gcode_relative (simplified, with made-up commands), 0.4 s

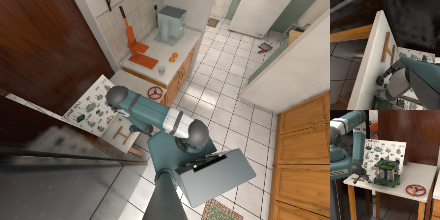R 364 286 20, 64 -6 -76, 3 100 -6, 24, tips 15 19 124, 15 74 125, 6 43 74. Base. Camera -2 152 929, 41 -15 -90, -35 -94 0

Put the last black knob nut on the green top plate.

G91 G1 X0.5 Y-0.8 Z15.9 A2.2 B5.1 C-5.4 S24.6
